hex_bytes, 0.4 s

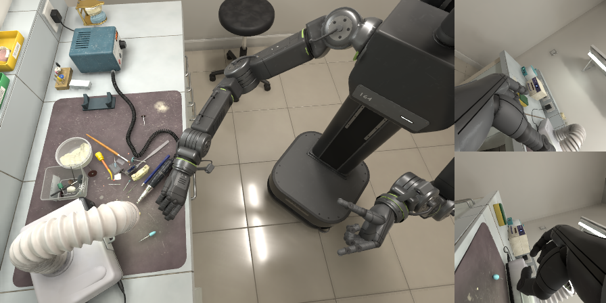R -155 681 155, -58 62 -53, 15 -55 -82, 10, tips 14 23 91, 14 56 91, 5 37 62, -8 34 55, -18 33 50. L 238 534 93, -99 -13 9, 11 -17 98, 60, tips 13 11 103, 13 -88 104, 5 -37 62, -8 -33 55, -18 -33 50. Camera 753, 1 90 44, 100 -1 0

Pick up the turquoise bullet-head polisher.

87E8698EDA5288D542DE980080080080080080080080080080080080080080080080080080080080080041B800800800800800800800800800800800800800800800
